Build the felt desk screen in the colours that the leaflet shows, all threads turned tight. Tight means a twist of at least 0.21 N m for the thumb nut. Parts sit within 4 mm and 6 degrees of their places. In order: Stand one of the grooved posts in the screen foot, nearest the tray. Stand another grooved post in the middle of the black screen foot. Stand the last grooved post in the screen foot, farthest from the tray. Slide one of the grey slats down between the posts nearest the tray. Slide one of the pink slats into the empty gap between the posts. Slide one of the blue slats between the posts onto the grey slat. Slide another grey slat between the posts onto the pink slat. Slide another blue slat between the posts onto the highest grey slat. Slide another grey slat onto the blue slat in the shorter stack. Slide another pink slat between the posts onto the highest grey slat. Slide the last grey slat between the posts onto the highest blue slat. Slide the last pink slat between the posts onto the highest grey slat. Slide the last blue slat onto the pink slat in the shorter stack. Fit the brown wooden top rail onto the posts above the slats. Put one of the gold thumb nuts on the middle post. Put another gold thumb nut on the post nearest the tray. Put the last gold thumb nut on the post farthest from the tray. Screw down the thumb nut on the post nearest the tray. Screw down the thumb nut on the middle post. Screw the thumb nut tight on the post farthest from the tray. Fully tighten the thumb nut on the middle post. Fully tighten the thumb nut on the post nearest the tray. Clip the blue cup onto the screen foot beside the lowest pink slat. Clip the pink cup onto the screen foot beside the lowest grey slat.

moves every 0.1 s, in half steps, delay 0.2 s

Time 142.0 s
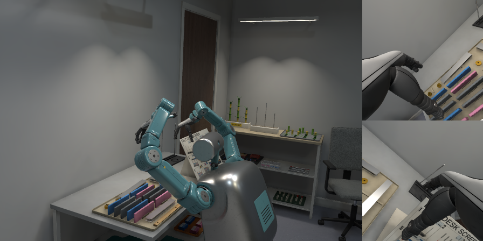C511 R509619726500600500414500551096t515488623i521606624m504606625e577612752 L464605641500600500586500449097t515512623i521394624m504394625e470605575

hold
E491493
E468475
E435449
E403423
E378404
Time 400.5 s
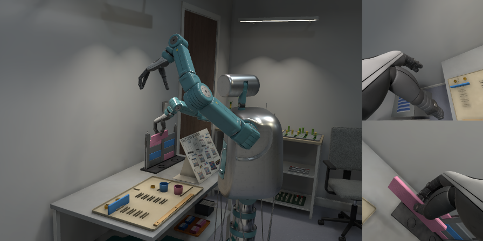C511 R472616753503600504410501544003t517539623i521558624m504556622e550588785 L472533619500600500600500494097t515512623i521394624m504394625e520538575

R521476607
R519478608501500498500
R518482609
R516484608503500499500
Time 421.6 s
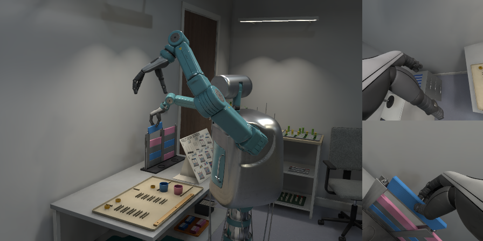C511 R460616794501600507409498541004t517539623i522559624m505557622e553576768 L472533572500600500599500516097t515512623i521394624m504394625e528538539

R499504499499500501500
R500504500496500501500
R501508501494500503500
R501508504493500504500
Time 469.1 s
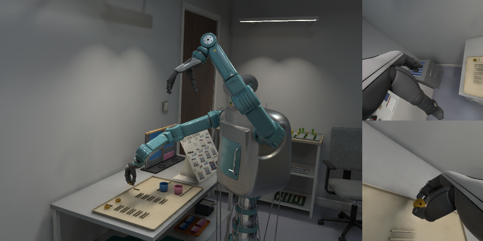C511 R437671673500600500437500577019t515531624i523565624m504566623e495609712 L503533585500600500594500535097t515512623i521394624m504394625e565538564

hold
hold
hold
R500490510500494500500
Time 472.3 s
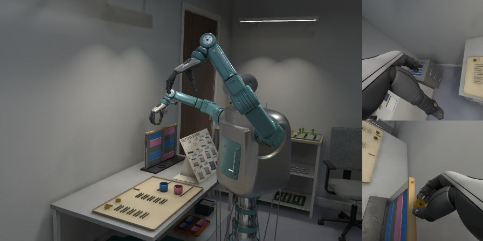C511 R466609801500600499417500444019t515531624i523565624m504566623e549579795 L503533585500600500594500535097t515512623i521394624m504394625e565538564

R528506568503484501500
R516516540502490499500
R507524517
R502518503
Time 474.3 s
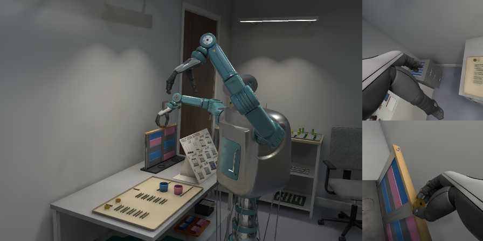C511 R472618813501600501400501508019t514532624i523565624m504566623e564576797 L503533585500600500594500535097t515512623i521394624m504394625e565538564

R498504501498592501500
R498502501500594500500
R498504501500596500500
R497504502500598500500
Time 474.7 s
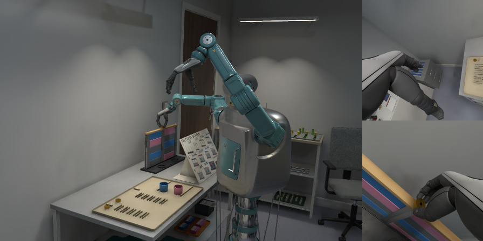C511 R471618813501600500427501568019t514532624i523565624m504566623e564570796 L503533585500600500594500535097t515512623i521394624m504394625e565538564

R497502502500600500500e423526494
R498502504502600499500
R499502503502594499500
R501504502502560499500
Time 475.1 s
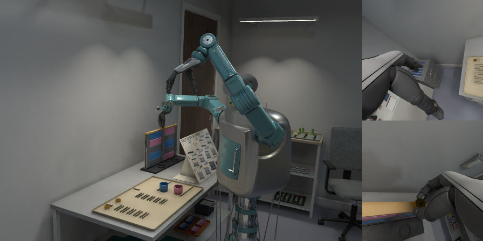C511 R471618813499600500480500598019t514531624i523564624m504566623e549573795 L503533585500600500594500535097t515512623i521394624m504394625e565538564

hold
R503502501499504498500
hold
Rt501511497i499496499m500494498
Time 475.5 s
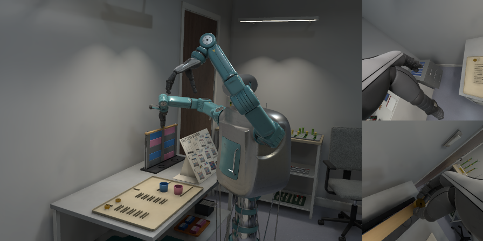C511 R470618813499600500507500600019t514531624i523564624m504566623e542576793 L503533585500600500594500535097t515512623i521394624m504394625e565538564

Rt500504499i500499499m500498499
R500500500t500499500i500501500m500501500
R500488500t500499500i500501500
R499474498t500498500i500502500m500502500
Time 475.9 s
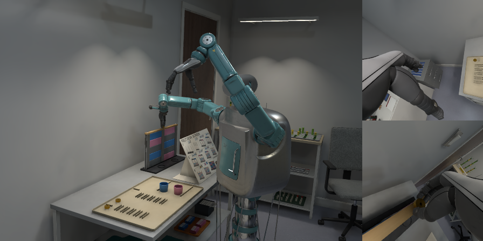C511 R470618813500600500507500600021t514530624i523566624m504567623e542576793 L503533585500600500594500535097t515512623i521394624m504394625e565538564

R495462486500494500500t500498500i500502500m500502500
R487460467500484500500t500492500i500507501m500507501
R475470439501470502500t501490500i499508501m500508501
R465484415501460502500t501491500m500506502
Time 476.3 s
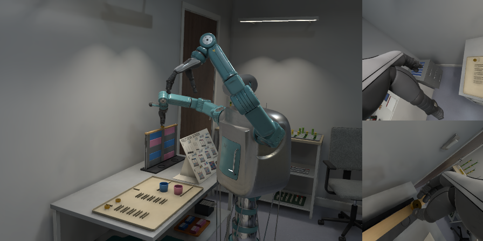C511 R469611810500600500502500600027t514527624i523568624m504570623e541577793 L503533585500600500594500535097t515512623i521394624m504394625e565538564

R460492399501454502500i499503500m500502501
R457492396501450502500i499501500
R457494396501452502500
R457498396501454502500
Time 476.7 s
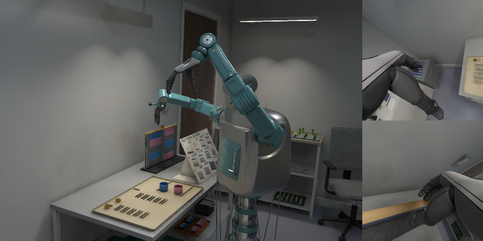C511 R460608787498600501465498594041t515519624i522575625m504575625e536579791 L503533585500600500594500535097t515512623i521394624m504394625e565538564

R457504396501458502500
R457510396498462501500
R457516396498466501500
R457522396501470502500
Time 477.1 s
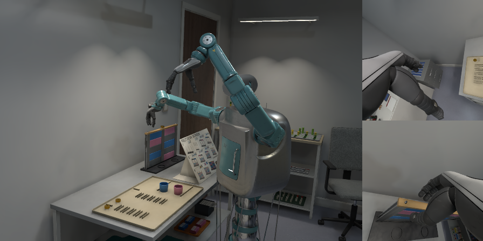C511 R452609768497600501442497581041t515519624i521575625m504575625e526583786 L503533585500600500594500535097t515512623i521394624m504394625e565538564

R460530399501474502500e447526459
R461536401498478501500e451524456
R461538401498482501500i500501500e448524449
R461542401501484502500
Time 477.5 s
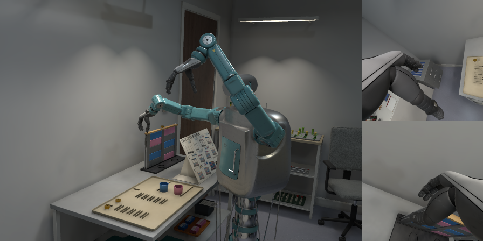C511 R442616743496600501426497567041t515519624i521575625m504575625e515589777 L503533585500600500594500535097t515512623i521394624m504394625e565538564

R462542402501484502500
R462544402500484500500
R462542402500484500500
R462542402499484503500
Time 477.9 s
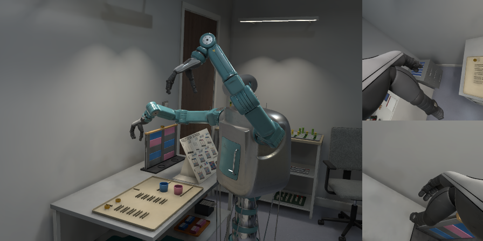C511 R435624725496600501419496559042t515518624i521576625m504575625e504595764 L503533585500600500594500535097t515512623i521394624m504394625e565538564

R462542402499484503500
R462544402501484502500
R462542402501484502500
R464542401499484503500e479508420
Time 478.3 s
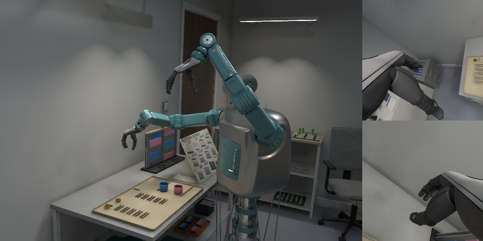C511 R427633704495600501413495549042t515518624i521576625m504575625e496600747 L503533585500600500594500535097t515512623i521394624m504394625e565538564

R468544401499480503500
R475548403499476503500
R483556405499470503500
R491560406499464503500
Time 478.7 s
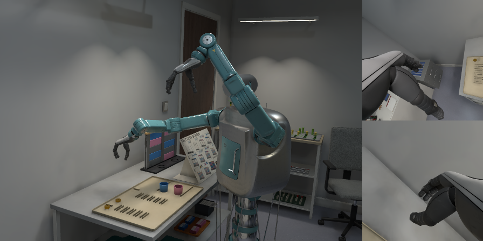C511 R420643683494600501407494535042t515518624i521576625m504575625e493603730 L503533585500600500594500535097t515512623i521394624m504394625e565538564

R501566410501456502500
R512568412501452502500
R520572416499448503500
R524572418499446503500e510526476
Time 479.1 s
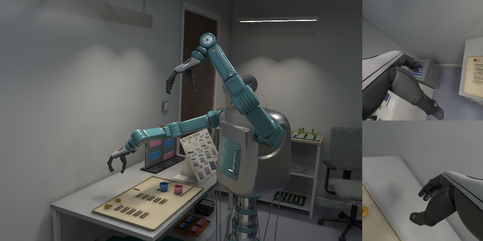C511 R420656663493600500400493506042t515518624i521576625m504575625e494608719 L503533585500600500594500535097t515512623i521394624m504394625e565538564

R522568426499450503500e510520472
R520562438499456503500
R514550461499472503500
R506538484500488500500
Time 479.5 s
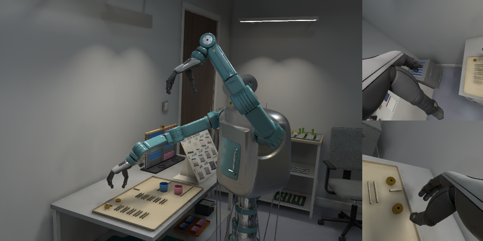C511 R425672646492600498406492467042t515518624i521576625m504575625e497613712 L503533585500600500594500535097t515512623i521394624m504394625e565538564

R501520497
hold
hold
hold
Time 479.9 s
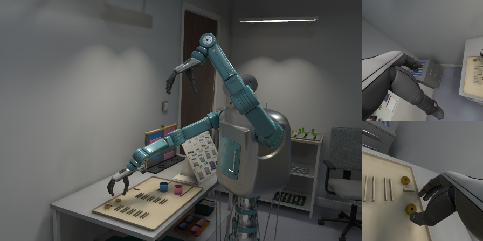C511 R425676645492600497407492465042t515518624i521576625m504575625e498615710 L503533585500600500594500535097t515512623i521394624m504394625e565538564

R500500500
R500506500
R500514500498500501500
R500522500
R499528498
R499530498
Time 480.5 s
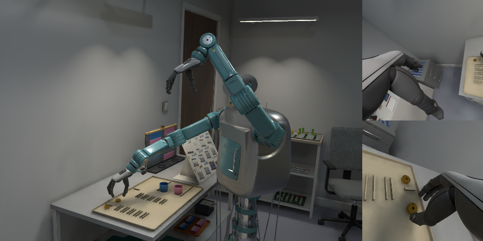C511 R425679645492600497407491465042t515518624i521576625m504575625e498616709 L503533585500600500594500535097t515512623i521394624m504394625e565538564

R500526500
R500518500
hold
hold
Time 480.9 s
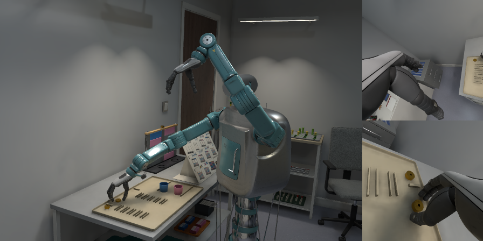C511 R425684645492600497407491465042t515518624i521576625m504575625e500617706 L503533585500600500594500535097t515512623i521394624m504394625e565538564

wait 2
Rt501500500i500496501m500496501
Ri502496501m499496501
Rt501504500i502491498m500492497
Rt501508501i501491499m500492498
Ri500492498m500492497
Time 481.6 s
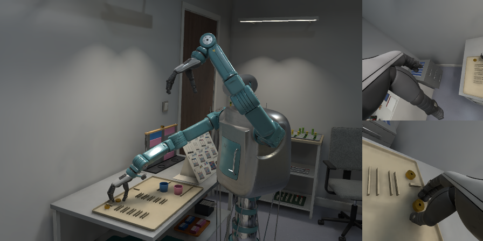C511 R425684645492600497407491465037t515518624i523571626m504571625e500617706 L503533585500600500594500535097t515512623i521394624m504394625e565538564

Ri499492498m500492497
Ri499492498m500492497
Ri499492497m500493496
Ri499492497m501493496
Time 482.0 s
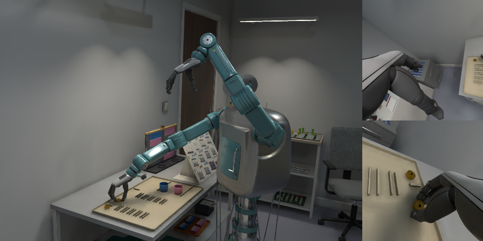C511 R425684645492600497407491465022t516523626i522560623m504560621e500617706 L503533585500600500594500535097t515512623i521394624m504394625e565538564

Ri499492497m501493496
Ri499492497m501493496
Ri499492497m500493496
R501500502i499492497
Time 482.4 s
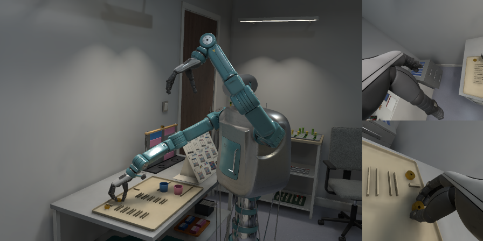C511 R425684645492600497407491465021t516521626i522557622m505557619e500617706 L503533585500600500594500535097t515512623i521394624m504394625e565538564

R501488502t500506499i499492497m500495497
R500472500500498500500i499492497
R497442502i499493497m501497499
R495420511500494500500
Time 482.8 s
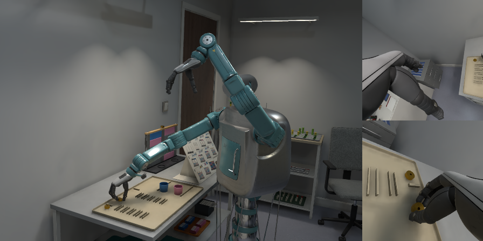C511 R425680645492600497407491464021t515518626i521553621m504554617e499617708 L503533585500600500594500535097t515512623i521394624m504394625e565538564

R485408527500484500500e475460556
R476406546500476500500e475452563
R476410560500474500500
R483416570500474500500
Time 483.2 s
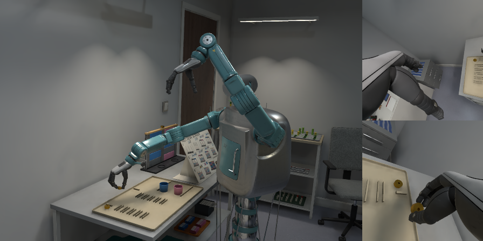C511 R422663650492600496411491455021t515517626i521553620m505554618e494609719 L503533585500600500594500535097t515512623i521394624m504394625e565538564

R496430583500478500500
R510442592499484498500
R520454600499488498500
R527462603499490498500
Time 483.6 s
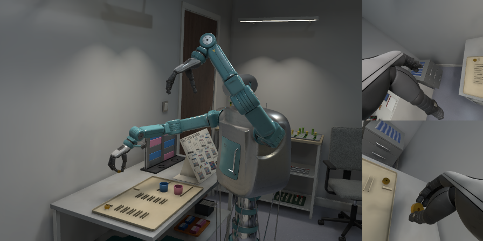C511 R421646670492600494420490441021t515517626i521553620m505554618e494603737 L503533585500600500594500535097t515512623i521394624m504394625e565538564

R530466603501492497500
R531468602502492499500
R531466602500492500500e542472585
R530468603499492498500e546470580
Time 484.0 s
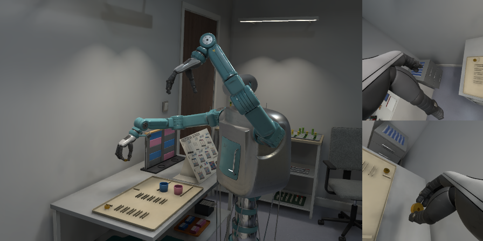C511 R427639689492600494424490436021t515517626i521553620m505554618e501599757 L503533585500600500594500535097t515512623i521394624m504394625e565538564

R528466604501494497500
R530466603501494497500
R530466603500492500500
R530466603500492500500
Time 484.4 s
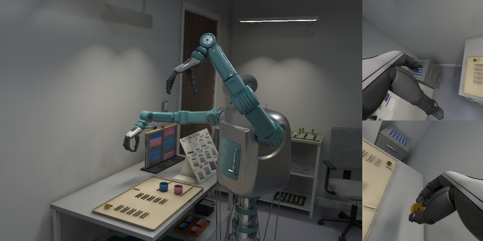C511 R434631714493600494428491432021t515517626i521553620m505554618e511593773 L503533585500600500594500535097t515512623i521394624m504394625e565538564

R529466602501492497500
R529466602501492497500
R529464602500492500500
R530464603500492500500
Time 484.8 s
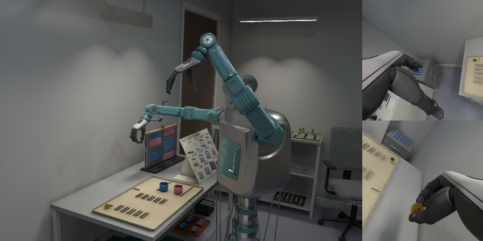C511 R441624736494600493432491427021t515517626i521553620m505554618e522587783 L503533585500600500594500535097t515512623i521394624m504394625e565538564

R529464602500488500500
R524464602502484499500
R521464602502482499500
R518464597500480500500
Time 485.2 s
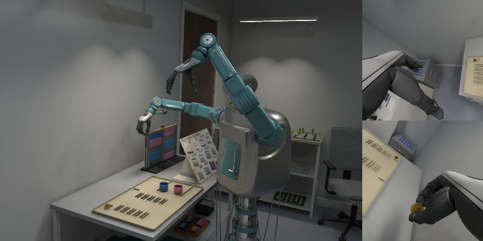C511 R446617755494600493438491422021t515517626i521553620m505554618e531582789 L503533585500600500594500535097t515512623i521394624m504394625e565538564

R513470583500482500500
R510482564502484499500
R506502537502490499500
R501518516502496499500
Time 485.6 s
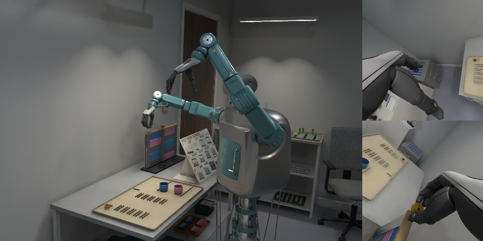C511 R449610773495600492449490415021t515517626i521553620m505554618e528582787 L503533585500600500594500535097t515512623i521394624m504394625e565538564

R501516504
hold
hold
hold
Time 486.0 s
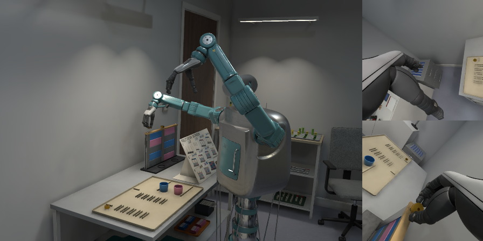C511 R450613775495600492450491414021t515517626i521553620m505554618e528583787 L503533585500600500594500535097t515512623i521394624m504394625e565538564

R499502498504500499500
R497504495509500499500
R495506489516500499500
R494506487523500499500
R494508487527500496500
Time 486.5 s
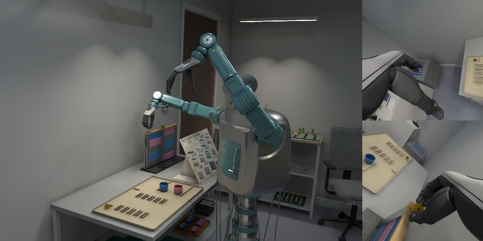C511 R449614774496600499450497413021t515517626i521553620m505554618e527583787 L503533585500600500594500535097t515512623i521394624m504394625e565538564

R494508487525500497500
R495506489519500499500
R497504492512500499500
R499502496506500498500
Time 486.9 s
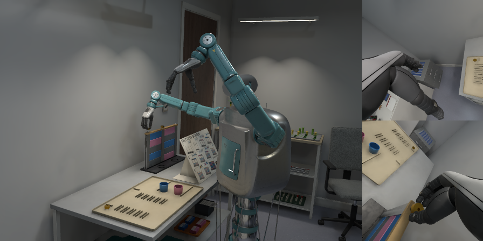C511 R448615772498599515450512414021t515517626i521553620m505554618e526583786 L503533585500600500594500535097t515512623i521394624m504394625e565538564

hold
hold
R500506500
R500512500
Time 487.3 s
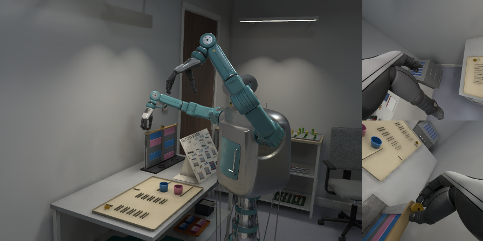C511 R448616772498598519450516415021t515517626i521553620m505554618e525584785 L503533585500600500594500535097t515512623i521394624m504394625e565538564

R500516500
R498514501500508500500
R495508503500548500500
R490502507500592500500
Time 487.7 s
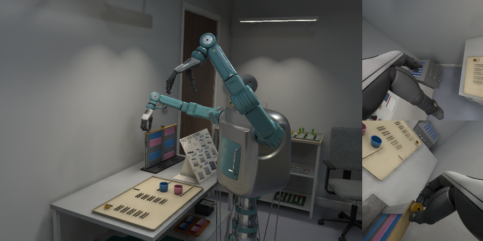C511 R448619772499598519449515416021t515517626i521553620m505554618e526584786 L503533585500600500594500535097t515512623i521394624m504394625e565538564

R490504510500612500500m500496498
R491504511500616500500
R493504515500618500500
R496502515500620500500t502509499
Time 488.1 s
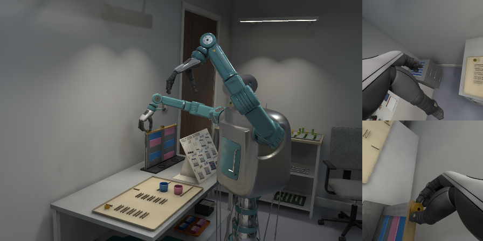C511 R446619773510598516409516462021t514517626i521553620m505554618e531582789 L503533585500600500594500535097t515512623i521394624m504394625e565538564

R499502516500620500500e467510484
R501502516502620499500
R506502515502618499500
R508502512502610499500
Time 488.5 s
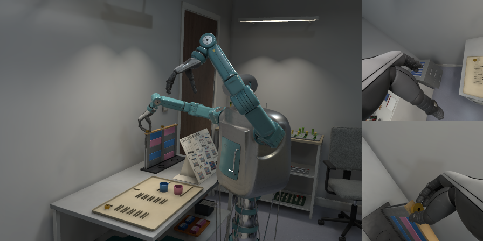C511 R446619776519598502412516545021t515517626i521552620m505554618e525584785 L503533585500600500594500535097t515512623i521394624m504394625e565538564

R507502507502570499500
R504502502502528499500
hold
R502502499500500500500m500496498
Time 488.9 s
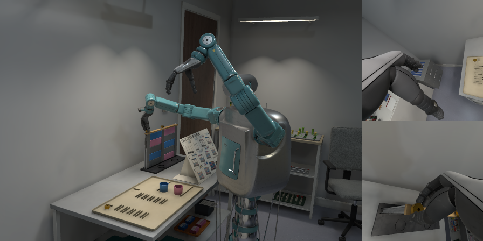C511 R447619777517598491456516589021t515517626i521552620m505553617e517587780 L503533585500600500594500535097t515512623i521394624m504394625e565538564

hold
Rt501507499i500496498m500497498
Rt500502500i500499500m500499500
Rt500499500i500501500m500501500
Rt500499500m500502500
Rt500498500i500502500m500503500
R500500500t500497499i500502500
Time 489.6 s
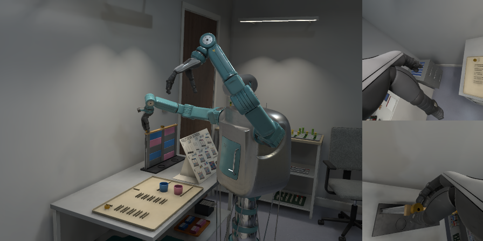C511 R447619777517598491457515589024t515515626i521554620m505555617e517587780 L503533585500600500594500535097t515512623i521394624m504394625e565538564

Rt500496500i500508502m500507503
Rt500496499i500519504m500517506
Rt500494499i500525504m499523506
Ri500521503m499520505
Rt500498499i500513501m499514502
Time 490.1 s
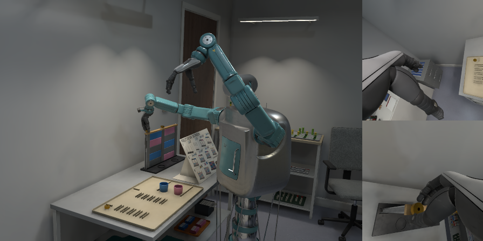C511 R447619777517598491457515589045t515510625i521571624m505570623e518587780 L503533585500600500594500535097t515512623i521394624m504394625e565538564

hold
Ri500503500
Rm500502500
hold
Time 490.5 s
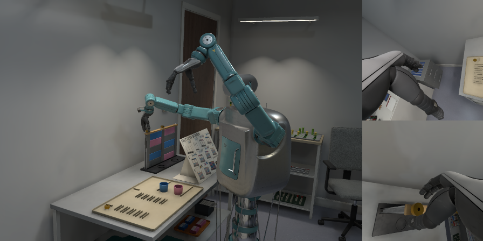C511 R447619777517598491457515589060t515508624i521584625m504584625e518587780 L503533585500600500594500535097t515512623i521394624m504394625e565538564

hold
R500498500
R500488500
R500474500
R500456500
R500444500
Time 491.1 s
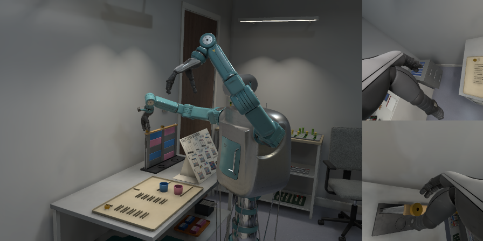C511 R447616777517598491457516589061t515508624i521584625m504585625e517586779 L503533585500600500594500535097t515512623i521394624m504394625e565538564

R500452500e490480492
R500466500e495480496
R501482502
R500494500
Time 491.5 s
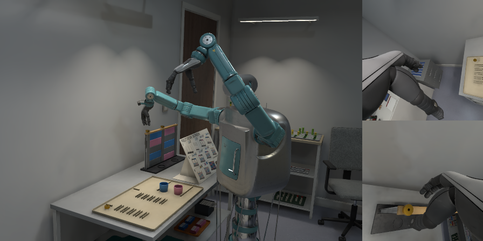C511 R447606777516598491457516589061t515508624i521584625m504585625e515583778 L503533585500600500594500535097t515512623i521394624m504394625e565538564

hold
hold
B501501505
B506505519
B511509536
